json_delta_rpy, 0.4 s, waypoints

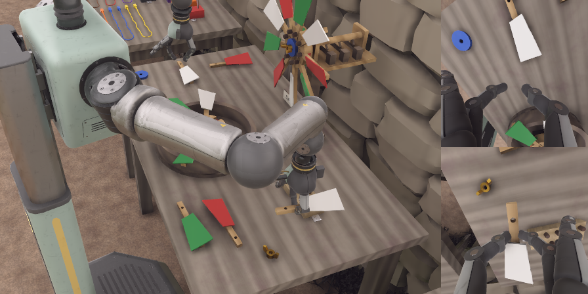R 445 -422 110, 2 4 -100, 30 95 4, 9, tips 0 -14 144, 23 86 142, 0 12 146, -23 81 144. L 521 400 141, -6 5 -100, 78 -63 -8, 24, tips 0 22 145, 23 -101 131, 0 -20 146, -23 -102 129. Base. Camera -196 -1090 1049, 40 66 -63, 86 -51 1

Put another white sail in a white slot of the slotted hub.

{"right": {"position": {"x": 12.1, "y": 154.4, "z": 16.2}, "rotation": {"roll": 0.6, "pitch": -0.8, "yaw": -16.7}, "grip": 0.00, "thumb": {"thumb_x": 0.0, "thumb_y": 29.3, "thumb_z": -17.6}, "index": {"index_x": 0.0, "index_y": 3.1, "index_z": -2.2}, "middle": {"middle_x": 0.0, "middle_y": -44.0, "middle_z": -32.0}, "ring": {"ring_x": 0.0, "ring_y": -0.1, "ring_z": 0.1}}, "left": {"position": {"x": 0.8, "y": 0.8, "z": -0.3}, "rotation": {"roll": -0.1, "pitch": 0.0, "yaw": 0.0}, "thumb": {"thumb_x": 0.0, "thumb_y": -0.1, "thumb_z": 0.0}, "index": {"index_x": 0.0, "index_y": -2.5, "index_z": -2.4}, "middle": {"middle_x": 0.0, "middle_y": 0.1, "middle_z": 0.0}, "ring": {"ring_x": 0.0, "ring_y": 0.0, "ring_z": -0.1}}, "base": {"forward": 0.1, "left": 0.0, "turn_left": 0.0}}
